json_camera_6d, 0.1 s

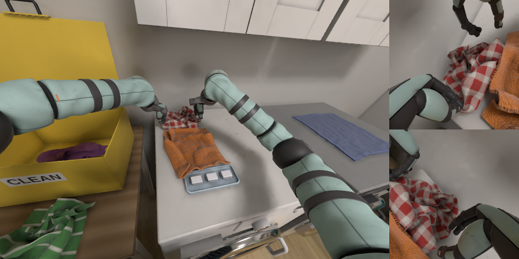R 16 -60 577, -8 77 63, -27 -63 73, 32, tips 13 17 105, 18 61 105, 4 61 105. L -144 -31 563, -8 78 62, -23 60 -77, 0, tips 11 -43 101, 18 -43 104, 5 -44 104. Base. Head -15 22. Camera 472, 8 -77 -63
{"right": {"position": [0.016, -0.060, 0.577], "rotation": [-0.959, 0.112, -0.261, -0.272, -0.628, 0.729], "gripper": 0.032, "thumb": [0.013, 0.017, 0.105], "index": [0.018, 0.061, 0.105], "middle": [0.004, 0.061, 0.105]}, "left": {"position": [-0.144, -0.031, 0.563], "rotation": [0.970, 0.206, -0.126, -0.227, 0.595, -0.771], "gripper": 0.000, "thumb": [0.011, -0.043, 0.101], "index": [0.018, -0.043, 0.104], "middle": [0.005, -0.044, 0.104]}, "base": [0.000, 0.000, 0.000], "head": [-0.262, 0.385]}

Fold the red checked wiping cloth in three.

{"right": {"position": [0.009, -0.054, 0.579], "rotation": [-0.986, 0.029, -0.163, -0.144, -0.636, 0.758], "gripper": 0.031, "thumb": [0.013, 0.017, 0.105], "index": [0.018, 0.061, 0.105], "middle": [0.004, 0.061, 0.105]}, "left": {"position": [-0.148, -0.034, 0.559], "rotation": [0.948, 0.254, -0.190, -0.306, 0.576, -0.758], "gripper": 0.000, "thumb": [0.016, -0.064, 0.087], "index": [0.016, -0.025, 0.094], "middle": [0.004, -0.035, 0.100]}, "base": [0.000, 0.000, 0.000], "head": [-0.261, 0.385]}
